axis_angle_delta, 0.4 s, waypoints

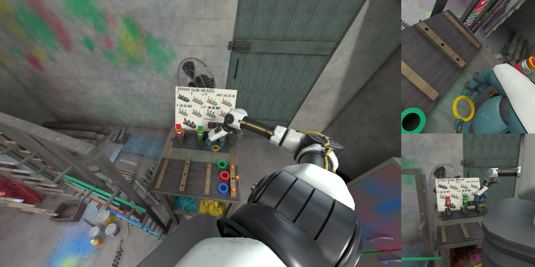R 373 -430 935, -4 -4 -100, 59 80 -6, 35, tips 15 21 124, 24 71 126, 7 71 125, -10 41 61, -21 40 55. Base. Head -40 45. Camera 54 -58 1538, 54 -45 -71, -64 -77 0

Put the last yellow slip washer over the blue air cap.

position: 4.6 -8.8 9.3; rotation: -0.69 0.72 0.00 5.5; gripper: 2.0; thumb: 0.1 0.6 -0.1; index: 0.0 -0.3 -0.1; middle: 0.0 -0.2 -0.1; ring: 0.0 0.0 0.0; little: 0.1 0.0 0.1
base: 0.0 0.0 0.0
